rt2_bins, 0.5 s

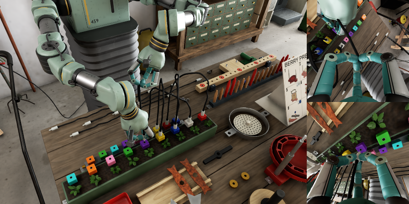R 660 -92 146, 0 29 -96, -90 -41 -13, 7, tips 0 -12 144, 10 5 144, -10 7 144. L 547 -43 280, 0 -47 -88, -30 -84 45, 2, tips 0 11 132, 6 -4 132, -5 -6 131. Base. Camera 1109 -311 802, -62 36 -70, 50 86 0

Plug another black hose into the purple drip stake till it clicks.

0 128 128 117 128 128 128 211 128 128 128 128 128 128 128 128 128 127 128 128 128 127 128 255 128 128 128 128 128 128 128 128 128 128 128 128
